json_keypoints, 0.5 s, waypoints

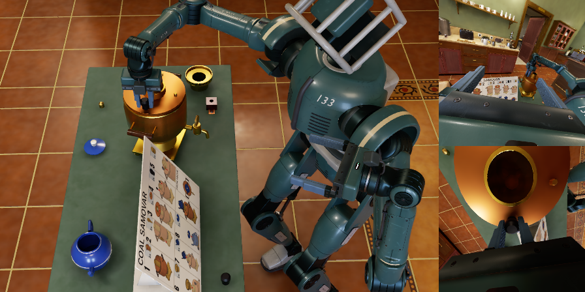R 444 -354 276, 0 -1 -100, -83 55 0, 26. L 325 235 557, 57 -82 -7, -82 -57 3, 110. Base. Camera 858 767 1462, -33 -55 -76, -86 52 0
{"right": {"points": [444.0, -353.1, 396.2, 463.2, -366.6, 276.3, 424.6, -340.9, 276.2]}, "left": {"points": [257.0, 333.6, 565.2, 271.6, 198.1, 558.6, 378.4, 272.1, 555.2]}, "base": [0.0, 0.0, 0.000]}

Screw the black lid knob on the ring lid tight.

{"right": {"points": [445.2, -353.1, 396.5, 469.6, -371.1, 276.4, 418.6, -336.6, 276.7]}, "left": {"points": [257.0, 333.5, 565.7, 271.6, 198.0, 559.1, 378.4, 272.0, 555.7]}, "base": [0.2, 0.4, 0.000]}
